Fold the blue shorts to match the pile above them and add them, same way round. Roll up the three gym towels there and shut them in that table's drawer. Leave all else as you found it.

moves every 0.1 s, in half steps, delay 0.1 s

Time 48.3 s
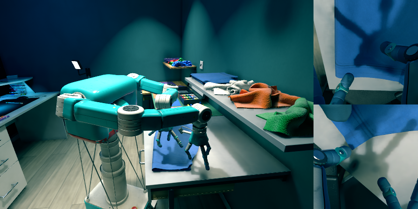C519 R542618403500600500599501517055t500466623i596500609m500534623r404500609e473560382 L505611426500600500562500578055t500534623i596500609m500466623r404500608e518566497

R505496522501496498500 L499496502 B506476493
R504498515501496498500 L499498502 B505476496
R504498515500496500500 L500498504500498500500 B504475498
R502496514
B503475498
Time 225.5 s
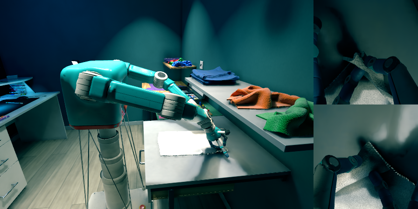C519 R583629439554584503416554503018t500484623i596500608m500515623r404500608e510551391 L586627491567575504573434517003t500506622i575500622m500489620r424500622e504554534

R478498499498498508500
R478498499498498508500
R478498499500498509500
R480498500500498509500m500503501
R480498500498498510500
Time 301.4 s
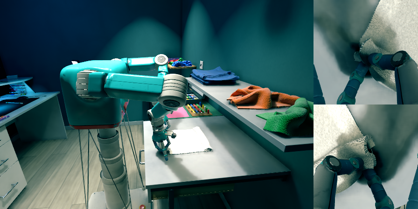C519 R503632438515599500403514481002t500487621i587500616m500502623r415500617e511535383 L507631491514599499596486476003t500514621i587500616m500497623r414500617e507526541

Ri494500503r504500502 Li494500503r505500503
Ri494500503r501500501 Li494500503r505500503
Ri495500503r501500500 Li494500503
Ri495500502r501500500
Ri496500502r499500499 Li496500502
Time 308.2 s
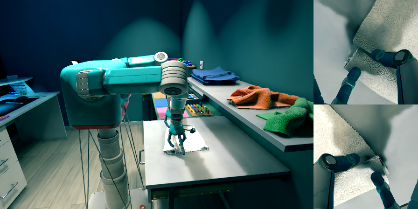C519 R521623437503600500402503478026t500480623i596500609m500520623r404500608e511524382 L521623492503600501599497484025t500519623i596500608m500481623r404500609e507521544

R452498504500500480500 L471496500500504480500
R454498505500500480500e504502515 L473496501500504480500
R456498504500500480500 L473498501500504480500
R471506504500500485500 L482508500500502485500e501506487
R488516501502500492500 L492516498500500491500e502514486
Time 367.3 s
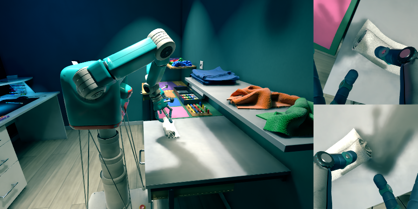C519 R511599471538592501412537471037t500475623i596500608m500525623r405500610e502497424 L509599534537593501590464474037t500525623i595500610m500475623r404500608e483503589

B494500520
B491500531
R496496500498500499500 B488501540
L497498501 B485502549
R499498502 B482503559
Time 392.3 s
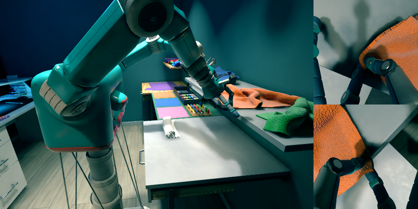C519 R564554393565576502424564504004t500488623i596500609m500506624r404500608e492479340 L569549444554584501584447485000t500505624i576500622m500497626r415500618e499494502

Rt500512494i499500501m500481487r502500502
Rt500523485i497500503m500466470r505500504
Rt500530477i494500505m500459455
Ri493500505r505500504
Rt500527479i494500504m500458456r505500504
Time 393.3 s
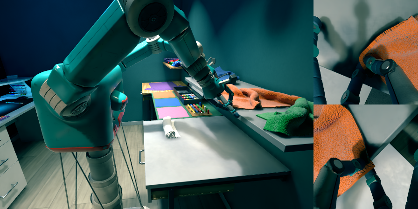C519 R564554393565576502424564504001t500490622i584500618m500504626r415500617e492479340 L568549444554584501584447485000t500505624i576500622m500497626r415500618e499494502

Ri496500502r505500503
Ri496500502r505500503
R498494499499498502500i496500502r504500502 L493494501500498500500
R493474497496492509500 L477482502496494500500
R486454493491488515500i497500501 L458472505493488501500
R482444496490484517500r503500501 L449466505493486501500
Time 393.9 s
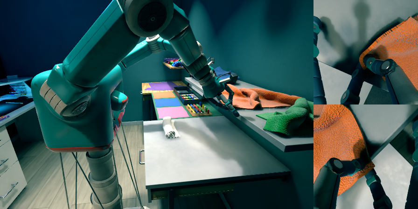C519 R564552392562578502422562502000t500490622i578500621m500504626r421500620e491478339 L567548444553584501584447487000t500505624i576500622m500497626r415500618e498492503

R477444498490484517500e483486490 L445464505495486502500
R456450495492490516500r503500501e475478488 L438462504497492507500
R436454495496496514500e467476480 L432458504499498511500
R427454497499498513500e464476477 L427452501499502511500
R427454497499498513500e464478477 L427454501500502513500
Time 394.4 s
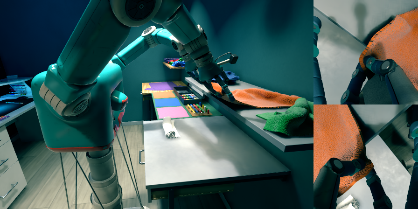C519 R554539391549587502413549489000t500490622i575500622m500504626r424500622e485473335 L551539446550587502587451497000t500505624i576500622m500497626r415500618e492484509

R427454495499500513500e464480479 L428456502500500513500
R429458496499500513500e465482481 L428458502500500513500
R429466496499500513500e468486483 L429466500500502513500
R431474496499500511500e473488483 L430474498500500513500
R433480497499500511500e474490485 L431478496499500511500
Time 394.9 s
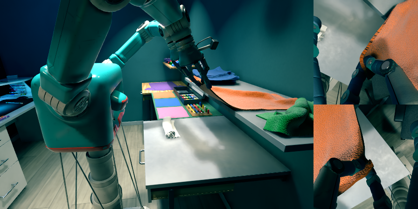C519 R533528390539592502409538488000t500490622i575500622m500504626r425500622e475468329 L531528446539592502592461495000t500505624i576500622m500497626r415500618e485476513

R433480497499500513500e474490485 L433480497499500511500
R433478497499500513500e473492487 L432480499499500513500
R433478497499500511500e474492485 L432478499499500513500
R431480496499500511500e475492486 L431478496501500512500
R433480497499500513500e479494488 L433480497501500512500
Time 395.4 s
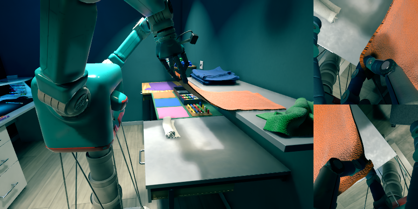C519 R515523390529596502405529487000t500490622i575500622m500504626r425500622e467465325 L512523445529596501596471495000t500505624i576500622m500497626r415500618e479472516

R436486499499500511500e492504485 L437486497499500511500
R440490501499500511500e496508485 L442492502499498511500
R443494500499500511500e497506488 L443492500499498511500
R443492500498500508500e499508488 L441492499499500511500
R441492499498500508500 L440492501499500511500
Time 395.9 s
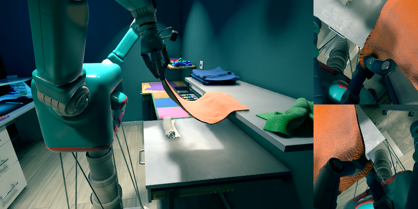C519 R498520390519598501403519487000t500490622i575500622m500504626r425500622e464466321 L495520445520598501598480496000t500505624i576500622m500497626r415500618e475468517

R442494502499500511500e500506491 L442492502500500509500
R442492502499500511500e502506492 L443492500500500509500
R443492500500500509500e494502493 L443494500499500511500
R443492500500500509500e494500493 L441494499499500511500
R446494501500500509500e504504495 L447492500500500509500
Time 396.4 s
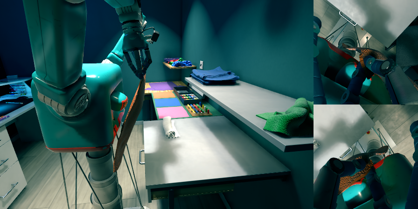C519 R482519390511599501401511487000t500490622i575500622m500504626r425500622e463467318 L479519445511599501599489496000t500505624i576500622m500497626r415500618e471466518

R469496501499500506500 L469494501
R492498498
hold
hold
hold
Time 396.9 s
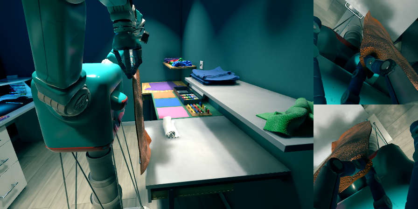C519 R475518390506600501401506487000t500490622i575500622m500504626r425500622e464467318 L472518445507600501600493496000t500505624i576500622m500497626r415500618e469465518

hold
hold
hold
hold
hold
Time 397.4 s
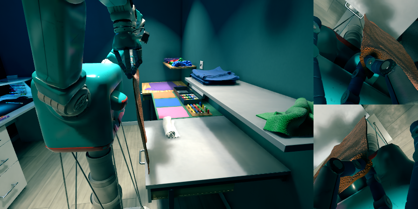C519 R475518390506600501401506487000t500490622i575500622m500504626r425500622e464467318 L472518445507600501600493496000t500505624i576500622m500497626r415500618e469465518

hold
hold
hold
hold
hold
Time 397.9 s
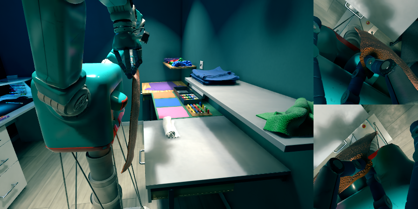C519 R475518390506600501401506487000t500490622i575500622m500504626r425500622e464467318 L472518445507600501600493496000t500505624i576500622m500497626r415500618e469465518

hold
hold
hold
hold
hold
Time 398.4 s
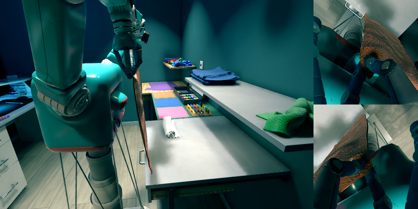C519 R475518390506600501401506487000t500490622i575500622m500504626r425500622e464467318 L472518445507600501600493496000t500505624i576500622m500497626r415500618e469465518

hold
hold
hold
hold
hold
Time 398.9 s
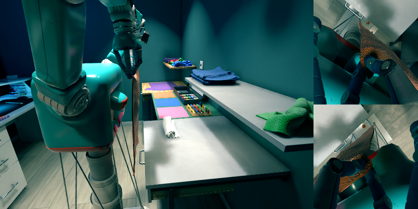C519 R475518390506600501401506487000t500490622i575500622m500504626r425500622e464467318 L472518445507600501600493496000t500505624i576500622m500497626r415500618e469465518

hold
hold
hold
hold
hold
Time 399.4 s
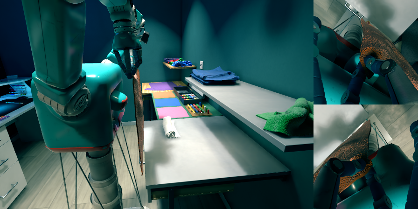C519 R475518390506600501401506487000t500490622i575500622m500504626r425500622e464467318 L472518445507600501600493496000t500505624i576500622m500497626r415500618e469465518

hold
hold
hold
hold
hold
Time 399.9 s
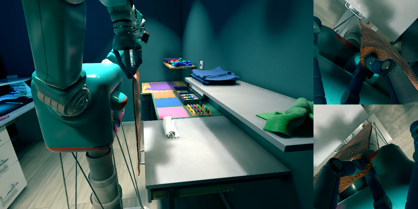C519 R475518390506600501401506487000t500490622i575500622m500504626r425500622e464467318 L472518445507600501600493496000t500505624i576500622m500497626r415500618e469465518

hold
hold
hold
hold
hold
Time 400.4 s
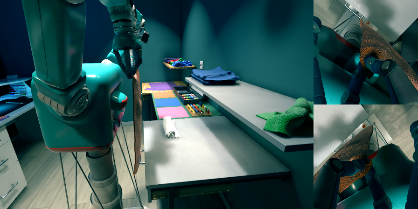C519 R475518390506600501401506487000t500490622i575500622m500504626r425500622e464467318 L472518445507600501600493496000t500505624i576500622m500497626r415500618e469465518

hold
hold
hold
hold
hold
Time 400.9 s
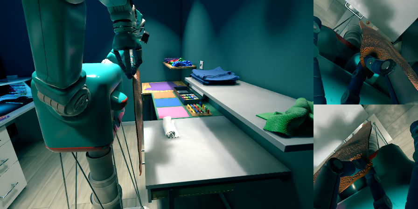C519 R475518390506600501401506487000t500490622i575500622m500504626r425500622e464467318 L472518445507600501600493496000t500505624i576500622m500497626r415500618e469465518

hold
hold
hold
hold
hold
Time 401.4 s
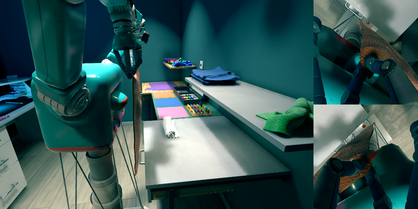C519 R475518390506600501401506487000t500490622i575500622m500504626r425500622e464467318 L472518445507600501600493496000t500505624i576500622m500497626r415500618e469465518

hold
hold
hold
hold
hold
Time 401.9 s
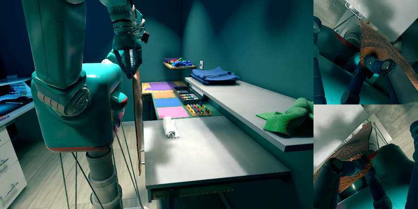C519 R475518390506600501401506487000t500490622i575500622m500504626r425500622e464467318 L472518445507600501600493496000t500505624i576500622m500497626r415500618e469465518

hold
hold
hold
hold
hold
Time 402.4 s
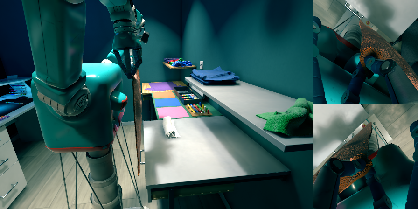C519 R475518390506600501401506487000t500490622i575500622m500504626r425500622e464467318 L472518445507600501600493496000t500505624i576500622m500497626r415500618e469465518

hold
hold
hold
hold
hold
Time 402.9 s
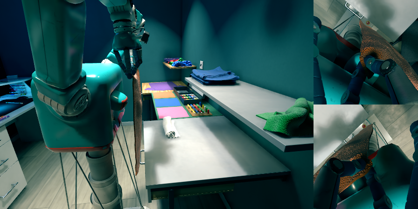C519 R475518390506600501401506487000t500490622i575500622m500504626r425500622e464467318 L472518445507600501600493496000t500505624i576500622m500497626r415500618e469465518

hold
hold
hold
hold
hold
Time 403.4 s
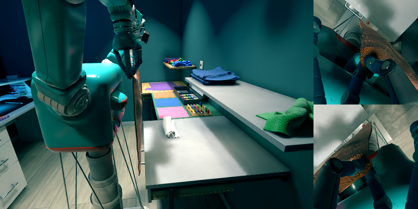C519 R475518390506600501401506487000t500490622i575500622m500504626r425500622e464467318 L472518445507600501600493496000t500505624i576500622m500497626r415500618e469465518

hold
hold
hold
hold
hold
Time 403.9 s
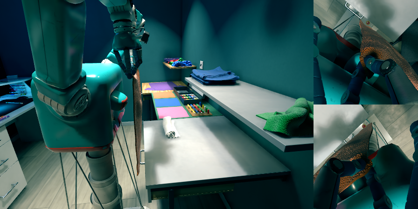C519 R475518390506600501401506487000t500490622i575500622m500504626r425500622e464467318 L472518445507600501600493496000t500505624i576500622m500497626r415500618e469465518

hold
hold
hold
R498528499 L497528501
R496558500 L496560500499500502500
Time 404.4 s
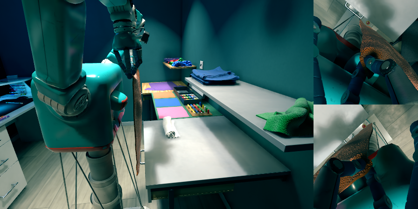C519 R475518390506600501401506487000t500490622i575500622m500504626r425500622e464467318 L472518445507600501600493496000t500505624i576500622m500497626r415500618e469465518

R496568498499500502500 L498572499
R498568499499498502500e518506504 L498568499499500502500
R498568499e518506508 L496568500499500502500
R500564500e524508511 L500566500
R522548501500500496500e524508509 L523550502500500496500
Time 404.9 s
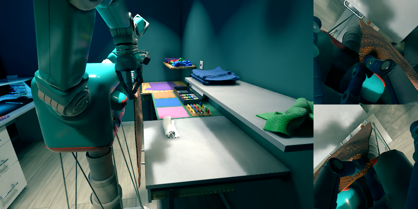C519 R474537390505600500401505486000t500490622i575500622m500504626r425500622e469470319 L472537445506600500600494496000t500505624i576500622m500497626r415500618e475468516

R547530502501500489500e521508508 L547530504501500489500
R558522503500500485500e522510506 L556524504500500487500
R558522503500500485500e521510508 L558522503500500485500
R556522502501500487500e521510508 L558522503502500486500e510506493
R558526503502500486500e523512508 L558526503502500486500
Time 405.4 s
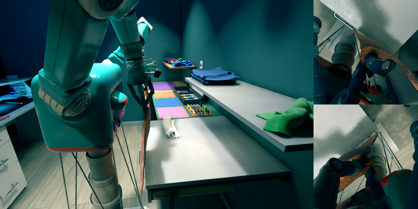C519 R486547390515599500402515486000t500490622i575500622m500504626r425500622e475472321 L484547446515599500599485496000t500505624i576500622m500497626r415500618e480472515

R563540503501500483500e529514514 L562540505501500483500
R566554505500500480500 L566554505500500480500
R569560504501500478500 L568560505500500480500
R567560503501500478500 L567562503500500480500
R567562503500500480500 L567562503500500480500
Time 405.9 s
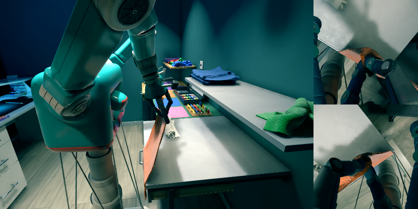C519 R505560391530595501406530487000t500490622i575500622m500504626r425500622e484477325 L502560447530595501595470496000t500505624i576500622m500497626r415500618e486477511

R566562505500498480500 L566562505501500478500
R560562504502498481500 L562562505502500481500
R552558502502500486500e539540520 L554558503500500485500e528538478
R550558501502500486500e536542521 L549558503500500487500e527540480
R552560502500500485500 L549560503500500487500e529548480
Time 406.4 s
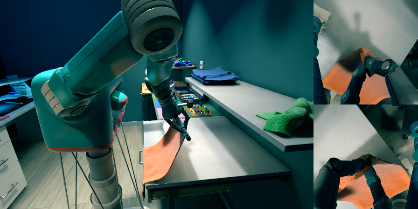C519 R523577392545589502412545487000t500490622i575500622m500504626r425500622e496488332 L520577447546589502589455495000t500504624i576500622m500497626r415500618e495487505

R552560502500500487500 L551562504501500487500e529554480
R552560502501500487500 L551560504501500487500e527554484
R549560503501500487500 L549558503500500487500e525556485
R551558504500500487500 L551560504500500487500
R558558503501500487500 L557560505501500487500
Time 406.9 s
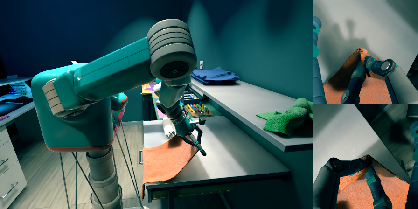C519 R538594393556583503418555487000t500490622i575500622m500504626r425500622e505503337 L535594448556583502583444495000t500504624i576500622m500497626r415500618e502501501

R565558502501500489500 L566558505501500489500
R569558504501500489500 L569558504501500489500e514558484
R568558505501500489500 L569556504501500489500
R567558503501500489500 L569556504501500489500
R570556502500500491500 L571556504500500491500
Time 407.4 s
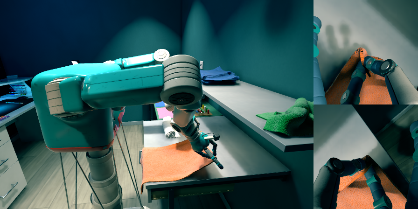C519 R556611394564577503424563487000t500490622i575500622m500504626r425500622e511520342 L554611449564577503577436495000t500504624i576500622m500497626r415500618e507518497

R573546503501500494500 L573548505501500494500e503560479
R575536504501500494500 L575538504501500494500e500556476
R576532502501500494500 L575532504501500494500e497554474
R571530504m500459457 L571530504501500494500
R543516502500500496500 L543516502
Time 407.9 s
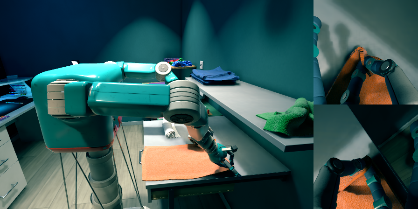C519 R577624395568573503428568488000t500490622i575500622m500504626r425500622e513535349 L575625450568573503573432494000t500504624i576500622m500497626r415500618e507536491

L513502501
R498494499501500498500
R498496499
L500496500
hold
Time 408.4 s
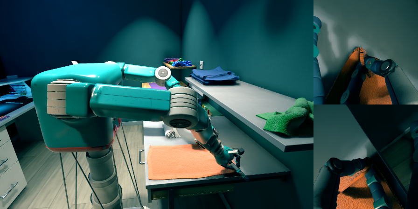C519 R583627395569572503429569488000t500490622i575500622m500504626r425500622e513539352 L580627450569572503572431494000t500504624i576500622m500497626r415500618e507540489

hold
R503496499t500526481i501500500m500460459r499500500 L504496500t500471476m500543458
R510498498501500498500t500516489i507500497m500473476r493500497 L511498501499500497500t500483486i507500497m500528478r496500497
R513500500t500500498i512500494m500499493r486500492 L513498500t500505498i514500492m500502493r495500496
R513498500499500497500t500490501i517500489m500516498r484500490 L513496500500500496500t500515501i516500490m500484497r490500492
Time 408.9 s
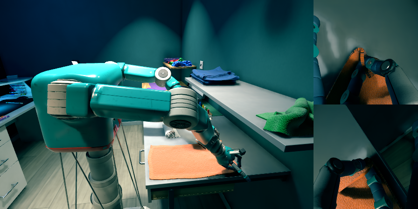C519 R585627395570572504429570488001t500490622i580500620m500505626r421500620e513539353 L582627450570571503572430495000t500504623i579500620m500497626r414500617e507541489

R515496500500500496500t500488502i514500490m500516497r487500491 L515496500t500517500i513500490m500481497r491500492
R521496503500500496500t500489503m500516500r491500493 L519496502500500496500t500514500i509500493m500482498r493500494
R522496504500500496500t500496501m500507500 L523496502500500496500t500505499m500491500
R523496502501500494500t500500501i502500498m500502501 L523496502500500496500m500498501
R523492502t500501500 L522492499501500494500t500495499m500505499
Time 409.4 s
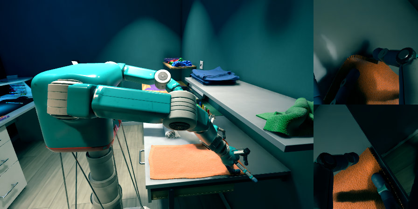C519 R591627395572569503432572488029t500478623i595500609m500521622r405500609e512542355 L588627451572569503569428495030t500522623i596500609m500478622r404500609e506545487

R522488501500500496500 L522488501501500494500t500487495i496500503m500518492r503500503
R522486501501500494500i502500498 L522488501500500496500t500480490i495500504m500527484r505500504
R519484502500500496500 L520484500500500496500t500504502i501500499m500495503r499500500
R504464500500500496500 L504462500500500496500
R491446500500500496500 L491444500500500496500m500484508
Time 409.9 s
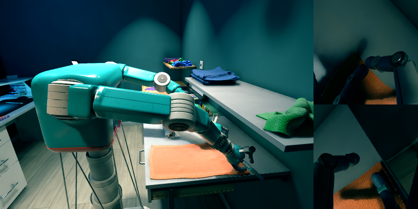C519 R596624395575566504435575488028t500480623i594500610m500521623r404500609e512544358 L594624451575566503566425495008t500512620i594500610m500491618r406500610e505548484

R489458499 L490458502e508456511
R496484500501500498500 L494484499
hold
hold
R462484500500502504500 L466486502500500504500
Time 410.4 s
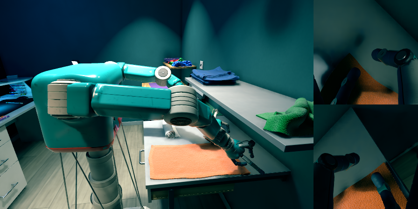C519 R595618395576564504436576488028t500480623i594500610m500521623r404500609e513538355 L593617451576564503565424495027t500520623i596500608m500480623r404500609e507540487

R428472499499502511500e502446472 L435476503500502509500
R416468500499502513500e498436475 L421470503501504512500
R418472501499504513500 L421472503500504513500
R418472501499504513500 L426472503499502513500
R416472500499502513500 L424476502500502513500e494450526
